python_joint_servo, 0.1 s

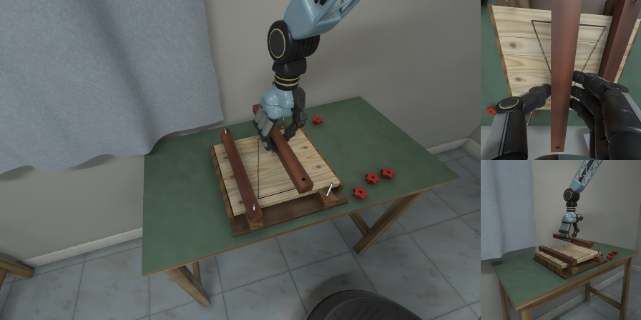R joints 3 32 1 109 3 38 -77, 688 -15 933, 2 4 -100, 30 95 4, 30, tips 0 -28 175, 30 26 178, 0 26 178, -30 26 178. Torso joints 504. Base. Camera 330 337 1385, 58 -34 -74, -56 -83 -5
arm.servo_j([0.049, 0.562, 0.012, 1.907, 0.051, 0.655, -1.340])
arm.gripper.move(0.030)
arm.move_thumb(0.000, -0.028, 0.175)
arm.move_index(0.030, 0.026, 0.178)
arm.move_middle(0.000, 0.026, 0.178)
arm.move_ring(-0.030, 0.026, 0.178)
torso.move(0.504)
base.move(0.000, 0.000, 0.000)

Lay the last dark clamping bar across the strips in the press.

arm.servo_j([0.134, 0.545, 0.015, 1.945, 0.044, 0.642, -1.417])
arm.gripper.move(0.016)
arm.move_thumb(0.000, -0.010, 0.169)
arm.move_index(0.030, 0.017, 0.175)
arm.move_middle(0.000, 0.016, 0.175)
arm.move_ring(-0.030, 0.016, 0.175)
